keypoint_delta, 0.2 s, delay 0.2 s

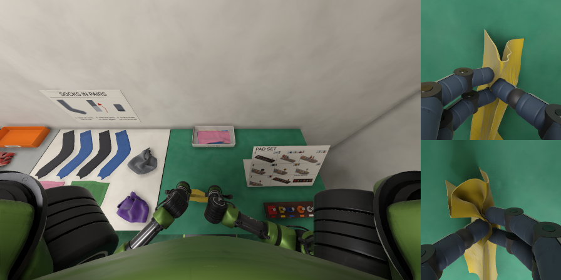R 21 820 133, 0 100 1, -1 1 -100, 0, tips 0 -10 142, 12 3 145, -12 3 144. L -132 821 150, 0 100 2, 3 -2 100, 0, tips 0 9 142, 12 -6 143, -12 0 145. Base. Head 0 58. Camera 1730, 0 85 53, 100 0 0

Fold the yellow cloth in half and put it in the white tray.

R534455541500500507499501507t500514493i500485492m500488494 L533455538498499505500500505t500484492i500509497m500516492 B500500500
